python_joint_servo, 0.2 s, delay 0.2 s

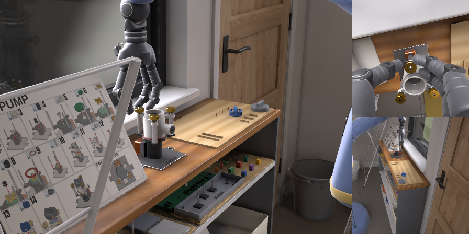R joints 122 -1 -110 93 -69 31 -75, 695 210 1006, 0 0 -100, -21 -98 1, 26, tips 0 -28 176, 15 13 175, -15 28 178. Torso joints 578. Camera -175 1274 1427, 54 -78 -32, -82 -57 0
arm.servo_j([2.125, -0.012, -1.914, 1.615, -1.202, 0.538, -1.303])
arm.gripper.move(0.026)
arm.move_thumb(0.000, -0.028, 0.176)
arm.move_index(0.015, 0.013, 0.175)
arm.move_middle(-0.015, 0.028, 0.178)
torso.move(0.578)

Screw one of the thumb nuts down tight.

arm.servo_j([2.152, -0.021, -1.947, 1.626, -1.155, 0.558, -1.488])
arm.gripper.move(0.031)
arm.move_thumb(0.000, -0.027, 0.177)
arm.move_index(0.015, 0.026, 0.178)
arm.move_middle(-0.015, 0.026, 0.179)
